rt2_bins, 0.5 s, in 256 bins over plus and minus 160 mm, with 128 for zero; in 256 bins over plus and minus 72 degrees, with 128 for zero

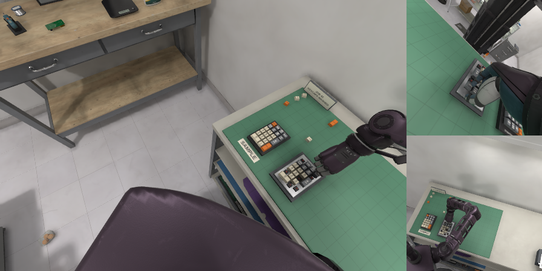R 407 -258 61, 10 -7 -99, -83 55 -12, 12, tips 13 22 104, 12 56 105, 6 37 61, -8 34 55, -18 33 49. Base. Camera 109 24 588, 42 20 -89, 42 -91 0

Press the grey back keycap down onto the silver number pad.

0 128 128 118 128 128 128 217 128 128 128 128 128 128 127 128 129 128 128 128 128 128 129 128 128 128
